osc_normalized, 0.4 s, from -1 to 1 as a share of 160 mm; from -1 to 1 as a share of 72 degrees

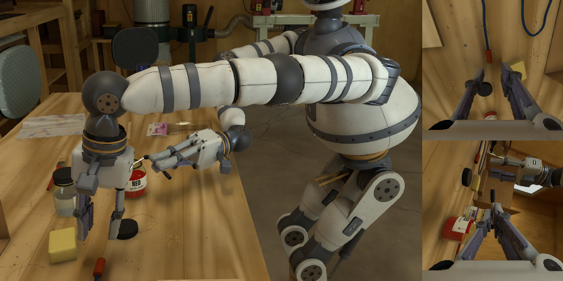R 488 258 845, 81 59 2, -18 21 96, 4. L 580 447 829, 16 -4 -99, 98 -11 17, 34. Camera 435 975 1209, -7 -91 -40, -100 7 0

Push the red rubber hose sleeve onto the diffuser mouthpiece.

[0.000, 0.000, 0.000, 0.000, 0.000, 0.000, 0.99, -0.005, 0.085, -0.047, 0.007, 0.000, 0.066, 0.43]
